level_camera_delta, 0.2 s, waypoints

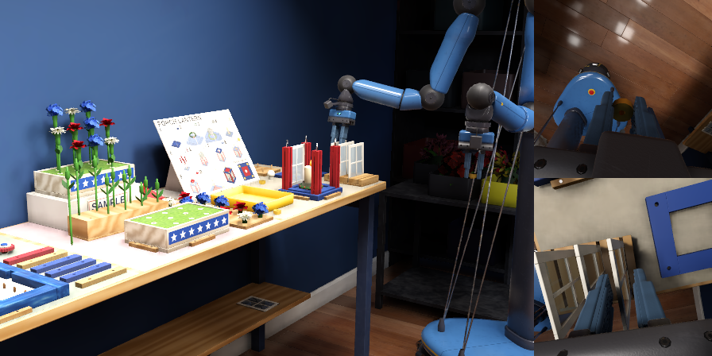R 275 439 2757, -16 97 -20, -78 0 63, 26. L 595 417 2043, -5 100 -4, -95 -3 31, 24. Base. Camera 1425, 0 21 98, 100 0 0

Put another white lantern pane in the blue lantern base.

R500504500500500500474 L500500500500500500477 B500500500
